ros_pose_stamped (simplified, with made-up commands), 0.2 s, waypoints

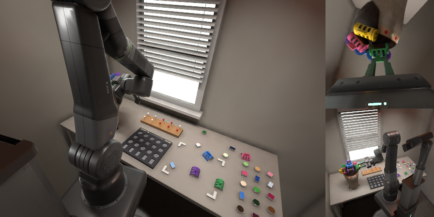R 399 152 331, 36 89 -27, -88 23 -41, 23. Base. Camera -203 -259 672, 81 19 -56, 26 -96 6
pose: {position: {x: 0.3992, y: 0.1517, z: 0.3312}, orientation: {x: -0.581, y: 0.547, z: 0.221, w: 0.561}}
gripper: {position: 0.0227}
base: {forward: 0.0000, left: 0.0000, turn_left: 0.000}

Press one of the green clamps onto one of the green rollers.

pose: {position: {x: 0.4050, y: 0.1587, z: 0.3224}, orientation: {x: -0.582, y: 0.549, z: 0.220, w: 0.559}}
gripper: {position: 0.0000}
base: {forward: 0.0001, left: 0.0000, turn_left: 0.000}
